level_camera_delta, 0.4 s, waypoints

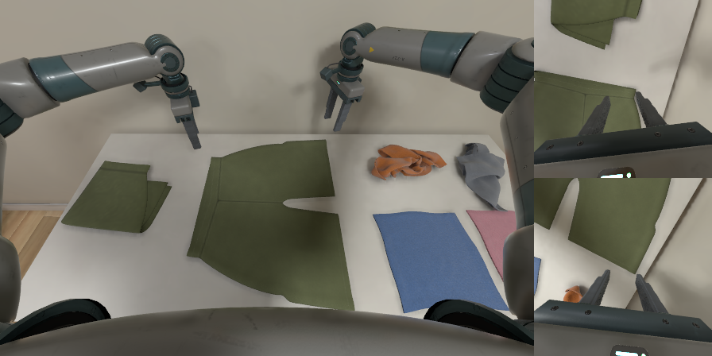R 236 503 596, 0 100 -1, -30 0 95, 60. L -237 495 505, 0 100 -1, -29 0 96, 60. Base. Head 0 55. Camera 1482, 0 82 57, 100 0 0

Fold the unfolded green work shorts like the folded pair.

R493611523501536500500 L529617517501537500500 B500500500
